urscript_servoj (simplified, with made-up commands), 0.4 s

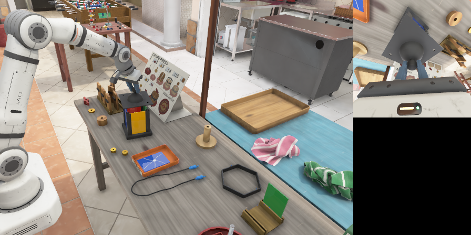R joints -18 22 98 5 37 -12, 637 202 246, 35 17 -92, -45 89 -1, 25. Torso joints 480. Camera 122 -787 810, 52 66 -55, 80 -60 4
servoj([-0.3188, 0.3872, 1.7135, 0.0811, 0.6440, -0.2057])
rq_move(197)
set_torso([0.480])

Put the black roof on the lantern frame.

servoj([-0.3172, 0.4002, 1.7330, 0.0913, 0.6126, -0.2251])
rq_move(255)
